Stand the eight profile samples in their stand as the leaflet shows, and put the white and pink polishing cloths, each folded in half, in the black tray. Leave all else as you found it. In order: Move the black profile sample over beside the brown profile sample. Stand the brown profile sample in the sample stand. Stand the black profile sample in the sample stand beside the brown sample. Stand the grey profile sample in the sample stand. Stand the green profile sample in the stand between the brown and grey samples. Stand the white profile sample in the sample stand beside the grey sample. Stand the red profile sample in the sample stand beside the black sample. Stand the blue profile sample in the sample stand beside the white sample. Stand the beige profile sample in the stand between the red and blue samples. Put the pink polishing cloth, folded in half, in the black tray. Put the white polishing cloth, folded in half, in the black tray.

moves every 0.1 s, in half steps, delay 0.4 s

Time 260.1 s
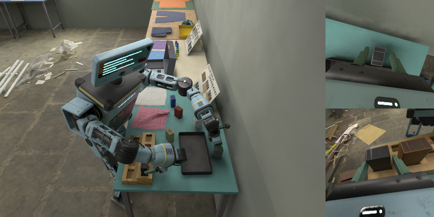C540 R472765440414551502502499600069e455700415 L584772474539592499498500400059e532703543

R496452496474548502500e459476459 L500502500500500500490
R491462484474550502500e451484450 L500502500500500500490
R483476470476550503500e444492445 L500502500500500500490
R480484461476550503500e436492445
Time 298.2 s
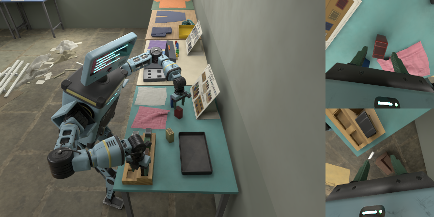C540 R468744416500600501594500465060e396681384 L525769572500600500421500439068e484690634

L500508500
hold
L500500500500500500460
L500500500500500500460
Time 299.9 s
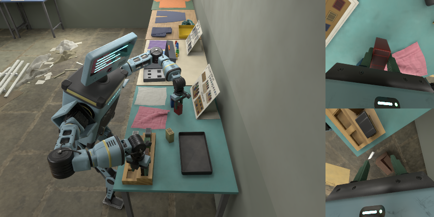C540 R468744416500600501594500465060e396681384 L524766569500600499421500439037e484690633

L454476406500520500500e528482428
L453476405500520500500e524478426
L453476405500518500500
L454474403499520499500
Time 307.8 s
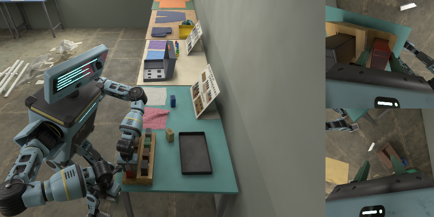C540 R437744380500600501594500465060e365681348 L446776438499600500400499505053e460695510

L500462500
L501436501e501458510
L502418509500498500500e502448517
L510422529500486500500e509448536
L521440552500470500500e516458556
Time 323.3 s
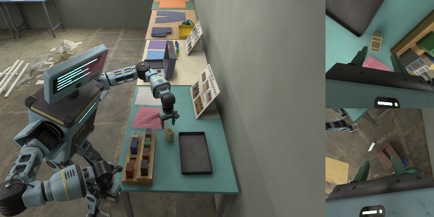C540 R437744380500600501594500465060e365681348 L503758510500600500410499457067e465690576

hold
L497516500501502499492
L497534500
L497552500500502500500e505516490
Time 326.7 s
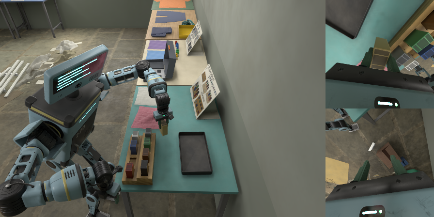C540 R437744380500600501594500465060e365681348 L496751502501600500407501464037e465685573

L428474433499518501500
L425500433500520503500
L426514435500520500500e505496438
L427528436500518500500e504502434
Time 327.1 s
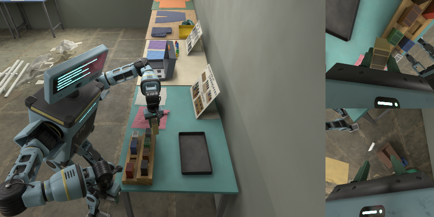C540 R437744380500600501594500465060e365681348 L480736489501600500403501476037e465677566

L429538438500516500500e503508429
L432544438500518500500e501516428
L436548442500516500500e499520428
L451558456499512501500e499526443
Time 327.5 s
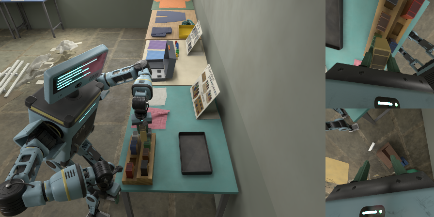C540 R437744380500600501594500465060e365681348 L464737475501600500400501491037e466675554

L470572473499508501500e502534460
L489576488
L497574497
L500562500
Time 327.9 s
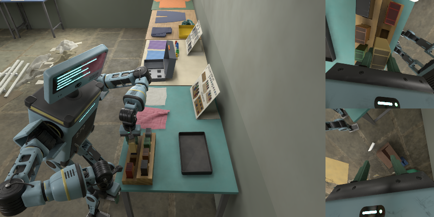C540 R437744380500600501594500465060e365680348 L449747462501600501400501503037e466677538

L501540501
L500520500
hold
hold
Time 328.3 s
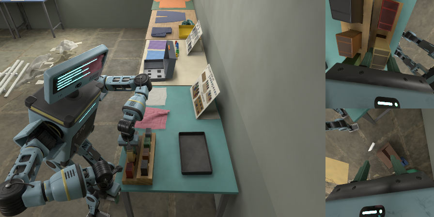C540 R437744380500600501594500465060e365681348 L447763460500600500400500505037e467686532

hold
L501500501
L501506499
L501510499
L500512500
L500510500
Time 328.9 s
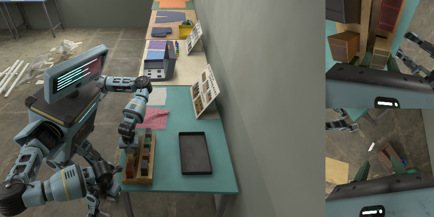C540 R437744380500600501594500465060e365681348 L447767459500600500400500505037e467690531

L500510500
L500512500
L500512500
L500510500
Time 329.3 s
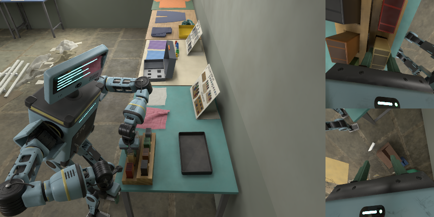C540 R437744380500600501594500465060e365681348 L447769459500600500400500505037e467691531

L500510500
L500512500
L500512500
L500510500
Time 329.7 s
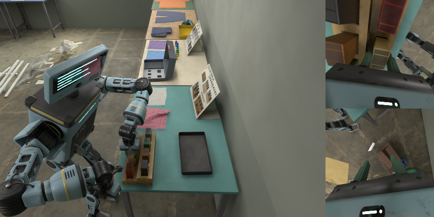C540 R437744380500600501594500465060e365681348 L447771459500600500400500505037e467692530

L500510500
L500508500
hold
hold
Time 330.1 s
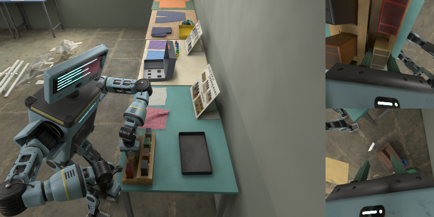C540 R437744380500600501594500465060e365681348 L447774459500600500400500505037e467694530

L500500500
hold
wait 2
L500500500500500500516
hold
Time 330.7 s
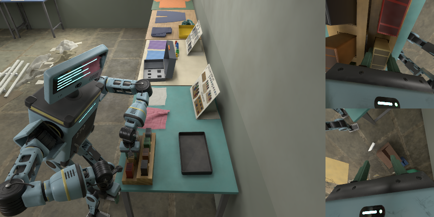C540 R437744380500600501594500465060e365681348 L447775459500600500400500505037e467695530

hold
hold
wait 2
R501500516 L500484500
R504498534500500500497 L500464500
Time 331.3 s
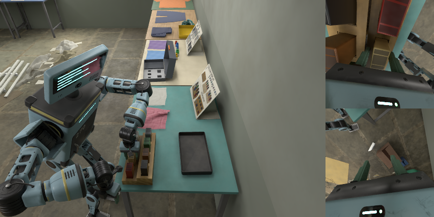C540 R437744380500600501594500465060e365681348 L447775459500600500400500505053e467695530

R508498558500502500500 L500438503
R510498578500504500497 L501418510500502500497
R510498594e558472525 L510414534500506500500e501448545
R512498601497502500500e568466532 L520426563501512501496e503452574
R513496602497504500500e571470538 L528450586501518501500e502470593
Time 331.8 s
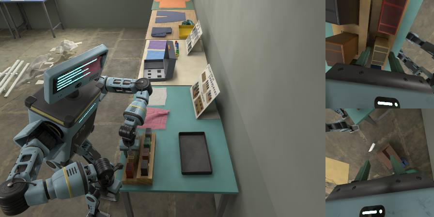C540 R437744385500600501593500465057e367680349 L447770459500600500400500505053e467693531

R511498604500504500495e573474544 L530470600501520501497e501488610
R513498602500502500500e573476550 L531480605500522500500e493494613
R513496602499502499500e574478557 L533478603500522500497e484494613
R513496602e571480562 L533478603501520501500e476498609
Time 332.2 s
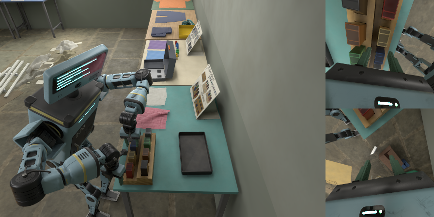C540 R439744406500600500593500463054e379675354 L450753469500600500401500512048e468683541

R513498602500504500495e568482568 L533480603501520501497e466504608
R514498601e566484575 L530482597501520499500e464506599
R513498602500502500497e562486579 L526482587501518499500e464506585
R513500602500502500500e558490583 L521488567501514501500e469506564
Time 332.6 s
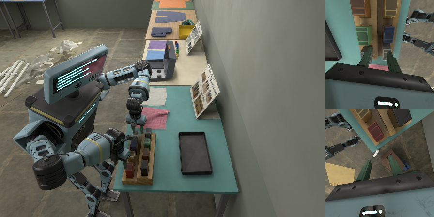C540 R441743426500600500592500461049e395669365 L456748489500600499403500526042e466681565

R514498601500504497500e550492584 L514490544501508501500
R513498594e542496581 L508494520
R511498585500502500497e535498576 L503498506
R507498564
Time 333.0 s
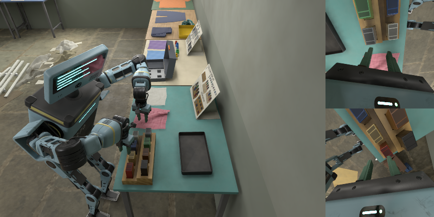C540 R443743452499600500591500459041e410665382 L463744512500600499409500541039e458682587

R505498544
R503502521
hold
hold
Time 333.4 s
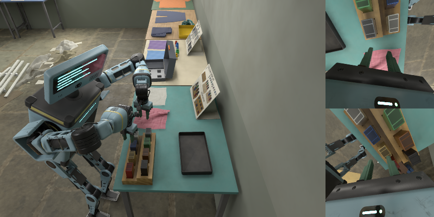C540 R445742472500600499590500457038e420664400 L465743516500600500410500543039e455682593

hold
hold
B501503502
B502508505
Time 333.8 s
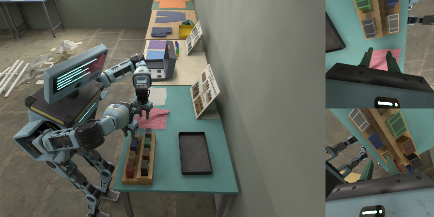C540 R446743476500600500590500457038e422665405 L465743516499600500410499543039e455682593

B503513509
R501500504 B505518512
B506523515
B507527518
B507530521
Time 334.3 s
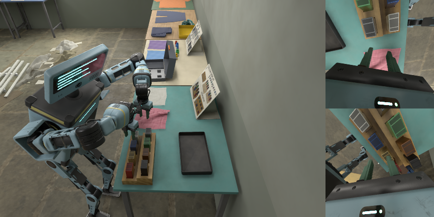C540 R447743478500600500591500457038e424665406 L465743518500600500409500542039e455682595

B508533523
B508535524
L500502500500502500500 B509536524
B509536524
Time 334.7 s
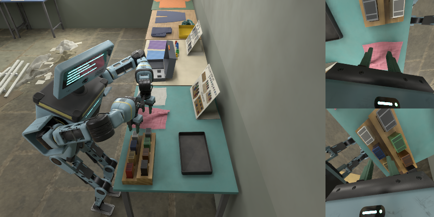C540 R452743491500600500592500462038e432665418 L469743531500600500408500538039e456682607

L500500500 B509535524
B508534523
B508532522
B507529520
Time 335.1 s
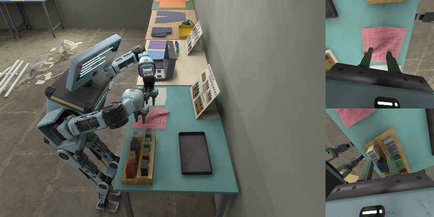C540 R460743511500600500595500468038e445665438 L474743553500600500405500532039e455682628

B506525518
B505521515
B505517512
B503512508
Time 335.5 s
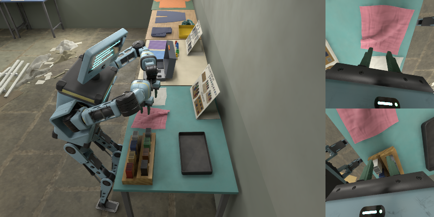C540 R466743532500600500597500475038e457665458 L477743575500600500403500526039e452682648

B502506504
hold
hold
hold
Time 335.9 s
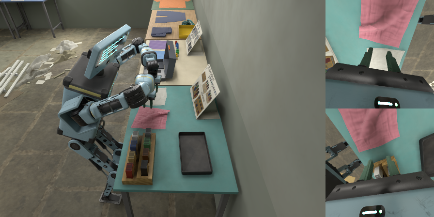C540 R469743546500600500598500480038e463665471 L478743589500600500402500521039e450682661

hold
hold
R499514501 L499514501
R497530500500502500500 L497530500
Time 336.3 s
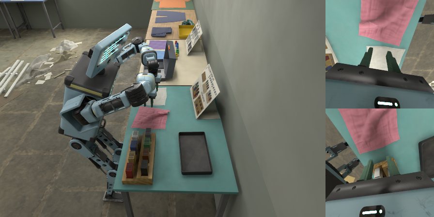C540 R470743548500600500598500481038e464665473 L478743591500600500402500520039e450682663

R494552503 L496552501500502500500
R493570504500502500500 L494570503500504500500
R490586504499504499500e516536523 L493586504500504500500
R490590504499506499500e512536527 L494590505e504522502
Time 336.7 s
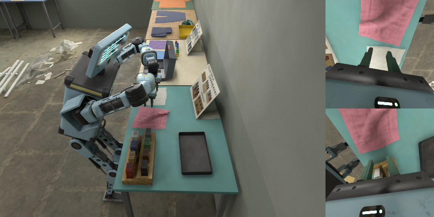C540 R469744548500600500598500480038e465665473 L478744592500600500402500520039e450683663

R493584504e512540525 L493586504499502499500e506532497
R497576503501502499500e511540517 L496576501
R497574500e509540516 L497572503500502500500
R501564499 L501564501
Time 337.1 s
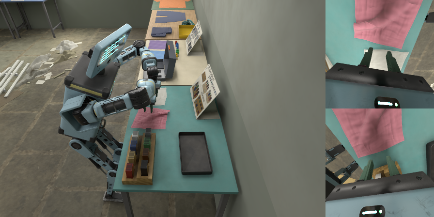C540 R468758549500600500598500478038e467672477 L477758592499600500403499522039e451690664

R501566499 L500566500
R501564499 L500564500
R501550499 L501550499
R500536500 L500536500
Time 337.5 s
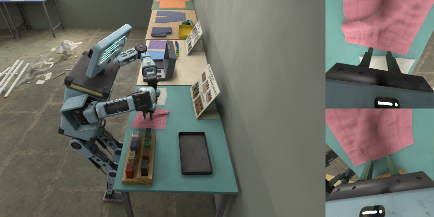C540 R466775550500600500597500476038e470681482 L476776593500600500403500524039e453697663

R500518500 L500518500
hold
hold
hold
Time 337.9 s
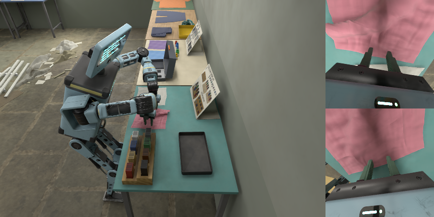C540 R466788550500600500597500476038e471690484 L476788593500600500403500524039e454703661

hold
R500500500 L500500500
R500504500 L500502500
R500506500 L500506500
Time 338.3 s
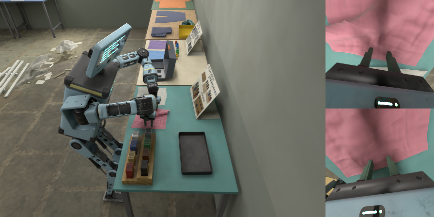C540 R466791550500600500597500476038e471692484 L476792593500600500403500524039e455705660

R500506500 L500508500
R500506500 L500506500
R499508499 L500506500
R499508499 L500506500500500500497
R500508500 L500508500500500500509
hold
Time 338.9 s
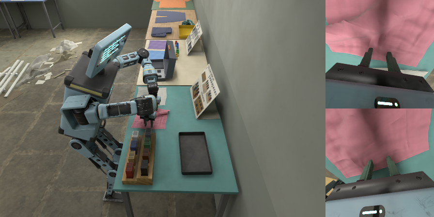C540 R466792550500600500597500476038e471692485 L476793593500600500403500524039e455705660

hold
L499506501500500500500
R499506499
hold
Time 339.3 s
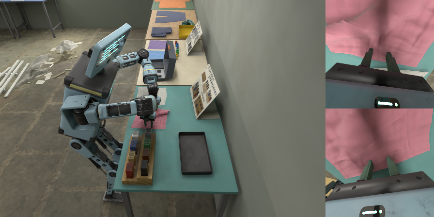C540 R466792550500600501597500476038e471693485 L476793593500600500403500524037e455705660

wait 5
R500506500499500501500
hold
hold
hold
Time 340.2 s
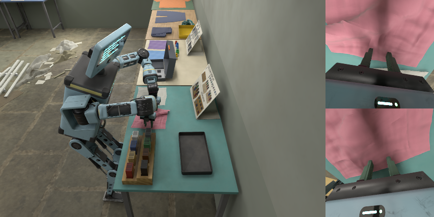C540 R466792550500600501597500476038e471693484 L476793593500600500403500524038e455705660

R499506499500500500490 L499508501500500500490
R499506499500500500490 L499506501500500500490
R501506499499500499490 L501506501500500500490
R501508499499500499490 L503506500500500500490
R501508499500500500490 L503508500500500500490
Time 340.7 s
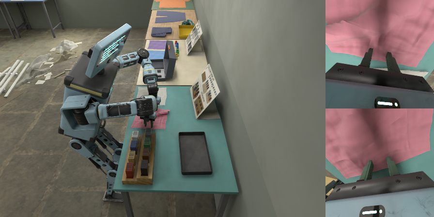C540 R466792550499600500597501476038e471693484 L476793593500600500403500524037e455705660

R503506497499500501490 L501506501500500500491
hold
hold
L501508501500500500497
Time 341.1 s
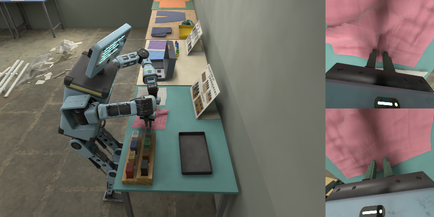C540 R466792550499600501597501476014e471693485 L476793593500600500403500524014e455706660

R503508497
L500508500500500500504
hold
hold
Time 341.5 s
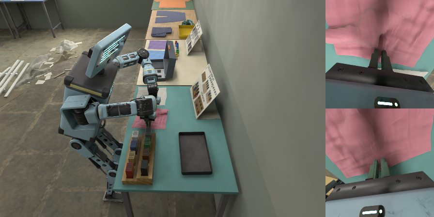C540 R466792550499600500597501477008e471693484 L476793593500600500403500524005e455706660

hold
hold
R503506497499500499495 L499506501500500500495
hold
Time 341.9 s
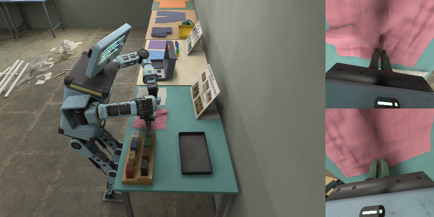C540 R466793550499600500597501477008e471693484 L476793593500600500403500524008e455706660

R501504499 L501504501
R501500499 L501500501
R501496499 L501496501
R500492500 L500490500500500500490
R499482501 L500482500
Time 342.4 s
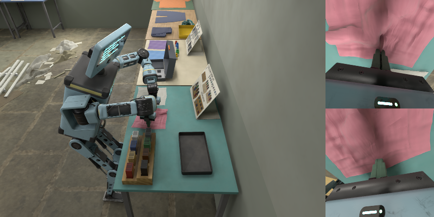C540 R466792550499600500597501477000e471693485 L476793593500600500403500524002e455706660

R500474500 L500476500
R500468500 L500470500
R499470501501502501500 L499470499
R499480501 L499480499
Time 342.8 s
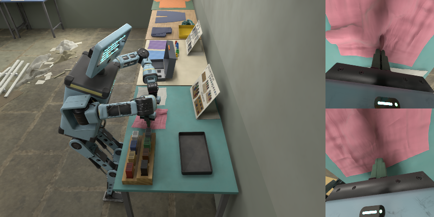C540 R466791550500600500597500477000e471693484 L476791593500600500403500524002e455705660

R500492500500500500500
hold
hold
hold
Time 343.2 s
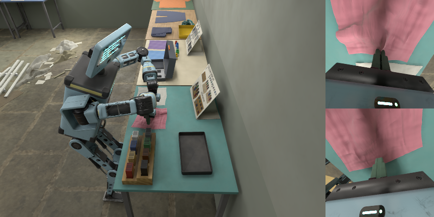C540 R466785550499600500597501476000e471689483 L476785593500600500403500524002e454702661

R500502500 L500500500
hold
R499502499
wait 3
R501506499500500500513
R501512499500500500527
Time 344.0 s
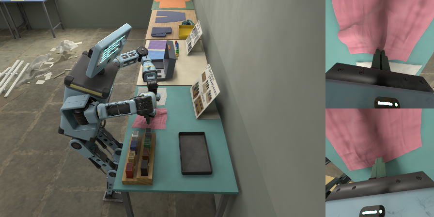C540 R466784550499600500597501476000e471688482 L476785593500600500403500524002e454702662

R501514499
R500512500500500500516
R500514500
R500516500
R500518500e501508507
